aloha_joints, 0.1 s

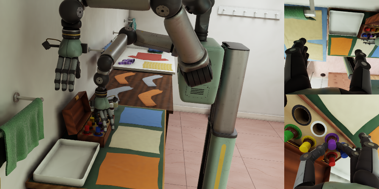R joints 100 2 -114 89 -65 11 40, 496 48 88, -1 3 -100, -73 68 3, 18, tips 0 -17 144, 23 78 145, 0 18 146, -23 78 145. L joints -24 146 22 84 -80 51 -158, 522 425 423, 0 0 -100, 0 -100 0, 126, tips 0 76 145, 23 -74 147, 0 -74 147, -23 -74 147. Torso joints 739. Base. Camera 208 1389 733, 6 -94 -33, -99 -9 8
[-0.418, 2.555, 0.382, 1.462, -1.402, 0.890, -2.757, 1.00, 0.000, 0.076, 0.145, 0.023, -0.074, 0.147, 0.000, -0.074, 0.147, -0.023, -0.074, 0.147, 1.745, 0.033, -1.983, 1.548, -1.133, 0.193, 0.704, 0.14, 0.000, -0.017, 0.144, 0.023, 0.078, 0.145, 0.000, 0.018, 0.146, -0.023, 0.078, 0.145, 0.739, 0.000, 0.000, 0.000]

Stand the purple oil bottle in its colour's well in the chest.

[-0.417, 2.555, 0.382, 1.463, -1.402, 0.890, -2.757, 1.00, 0.000, 0.076, 0.145, 0.023, -0.074, 0.147, 0.000, -0.074, 0.147, -0.023, -0.074, 0.147, 1.745, 0.033, -1.983, 1.548, -1.133, 0.192, 0.704, 0.16, 0.000, -0.019, 0.145, 0.023, 0.078, 0.145, 0.000, 0.019, 0.146, -0.023, 0.078, 0.145, 0.739, 0.000, 0.000, 0.000]
